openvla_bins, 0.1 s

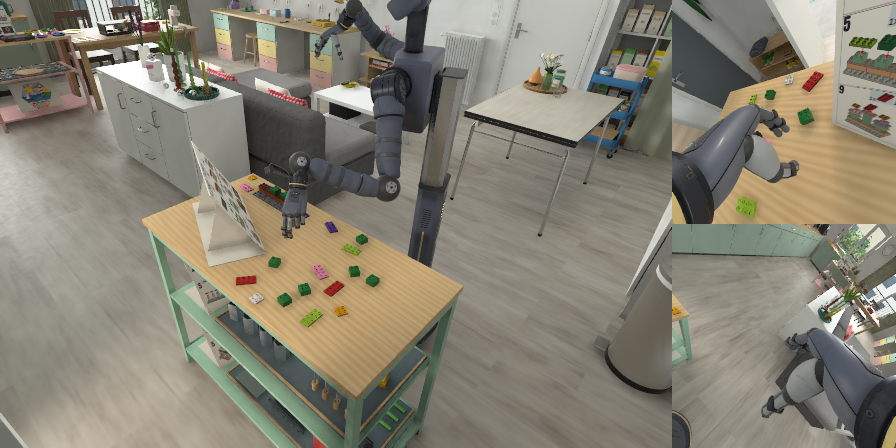R -32 -748 1820, -3 82 57, -92 -24 30, 96, tips 15 -12 123, 21 106 124, 4 106 125, -13 107 122, -28 104 102. L -152 17 1365, -3 82 58, 14 -57 81, 48, tips 15 -15 124, 24 -78 126, 6 -78 125, -10 -40 66, -21 -39 60. Base. Camera 893, 3 -82 -57

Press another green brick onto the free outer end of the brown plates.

128 128 128 128 128 128 255 128 128 128 128 128 128 128 128 128 128 128 128 128 128 128 136 140 115 128 118 121 128 128 128 128 128 128 128 128 128 128 128 128 128 128 128 128 128 128 128
